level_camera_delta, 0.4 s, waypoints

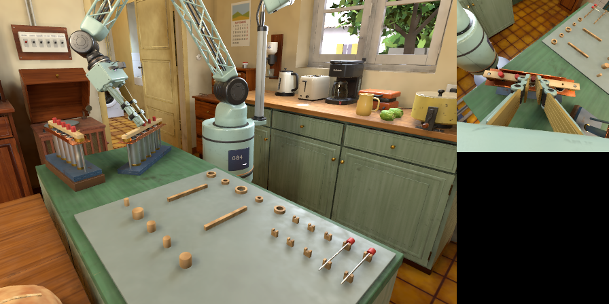R -353 250 1065, 56 82 -11, -20 0 -98, 17. Base. Camera 426, 0 34 94, 100 0 0

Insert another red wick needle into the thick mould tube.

R500487500500500500506 B500500500
